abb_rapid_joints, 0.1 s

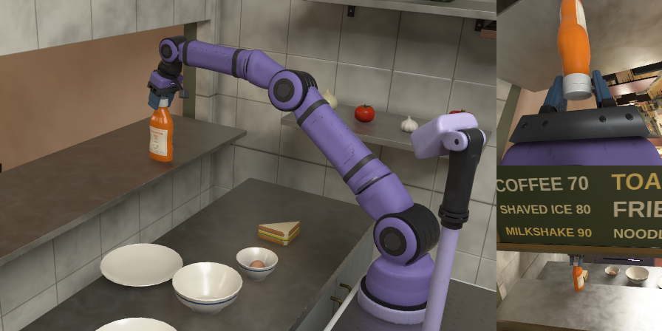R joints 16 49 16 41 -14 71 6, 1074 -216 397, 34 -5 -94, 18 98 1, 43. Camera -6 1253 904, 43 -83 -36, -88 -47 5
MoveAbsJ [15.6,49.0,16.4,40.8,-13.6,71.2,5.6], vmax, fine, tool0;
g_MoveTo 42.8;

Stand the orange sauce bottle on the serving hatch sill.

MoveAbsJ [15.6,48.9,16.4,40.8,-13.6,71.3,5.7], vmax, fine, tool0;
g_MoveTo 32.9;
